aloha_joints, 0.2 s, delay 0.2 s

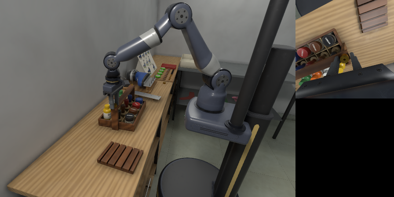R joints -30 47 72 0 61 -152, 515 260 156, -1 0 -100, -2 100 0, 35. Torso joints 544. Base. Camera 121 884 564, 29 -84 -45, -93 -35 5
[-0.519, 0.818, 1.261, 0.000, 1.068, -2.647, 0.32, 0.544, 0.000, 0.000, 0.000]

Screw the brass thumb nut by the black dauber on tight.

[-0.518, 0.818, 1.261, -0.001, 1.070, -2.639, 0.00, 0.544, 0.000, 0.000, 0.000]
